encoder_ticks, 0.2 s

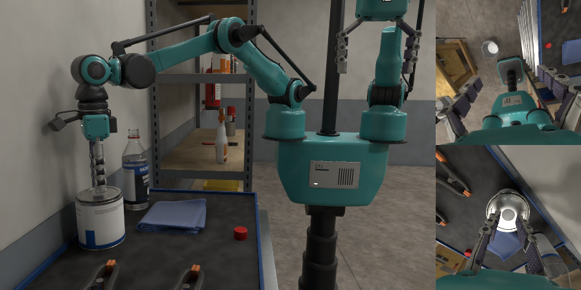R joints 43 60 109 0 90 13, 558 -669 150, 0 0 -100, -83 -56 1, 36. L joints -25 23 91 0 90 25, 543 -66 402, 0 0 -100, 0 -100 0, 116. Torso joints 353. Camera 1232 -325 390, -97 -9 -21, -9 100 1
2535,2733,3288,2044,3070,2194,36,1760,2305,3085,2048,3071,2337,116,353

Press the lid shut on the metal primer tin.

2535,2743,3302,2044,3070,2193,31,1760,2305,3085,2048,3071,2337,116,353
